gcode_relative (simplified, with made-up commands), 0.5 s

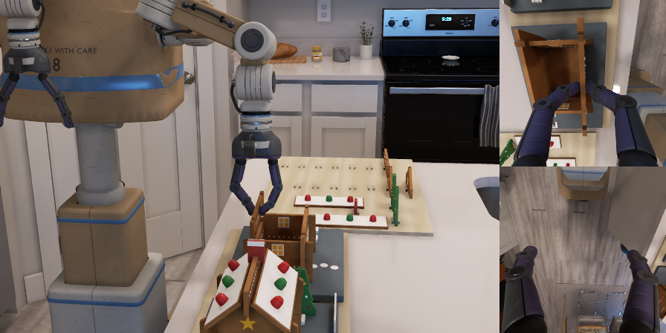R 347 7 290, 0 0 -100, 0 100 0, 126, tips 0 -74 146, 0 74 147. L 416 466 145, 14 2 -99, 1 -100 -1, 2, tips 0 10 146, 0 -9 146. Base. Camera 1588 616 604, -94 -13 -30, -13 99 -2

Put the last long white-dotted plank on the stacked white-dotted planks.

T2 G91 G1 X-0.6 Y0.1 Z-13.7 A0.0 B0.0 C0.0 S0.0
